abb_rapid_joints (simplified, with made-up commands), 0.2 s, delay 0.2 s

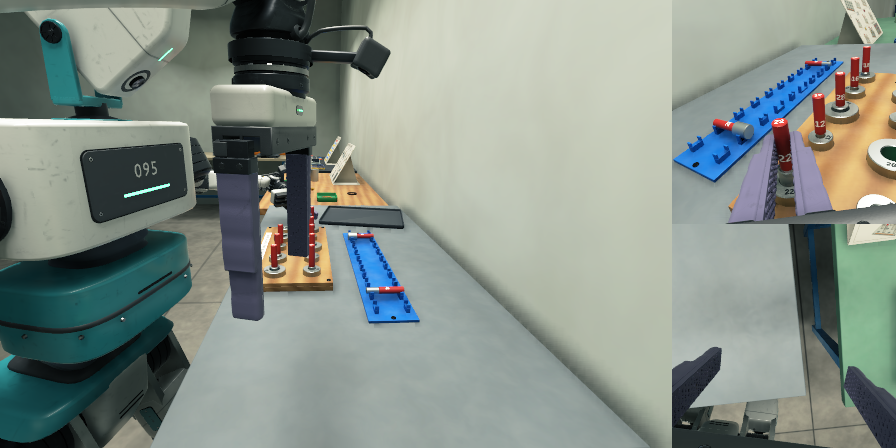R joints 120 37 -91 98 116 -103 64, 420 -160 225, 0 0 -100, 0 -100 0, 128. L joints 117 128 -114 72 -31 89 -97, 256 581 76, 73 -62 -28, -64 -76 0, 14. Torso joints 334. Base. Camera 534 -454 367, -18 94 -29, 98 19 2
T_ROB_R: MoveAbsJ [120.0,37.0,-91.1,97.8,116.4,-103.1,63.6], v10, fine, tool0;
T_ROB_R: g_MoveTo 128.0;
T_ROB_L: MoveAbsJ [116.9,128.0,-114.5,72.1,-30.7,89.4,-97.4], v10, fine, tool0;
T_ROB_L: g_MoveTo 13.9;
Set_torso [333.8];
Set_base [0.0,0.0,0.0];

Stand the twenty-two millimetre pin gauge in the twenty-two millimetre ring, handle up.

T_ROB_L: MoveAbsJ [117.7,127.9,-116.1,71.4,-30.8,89.3,-98.6], v40, fine, tool0;
T_ROB_L: g_MoveTo 7.6;
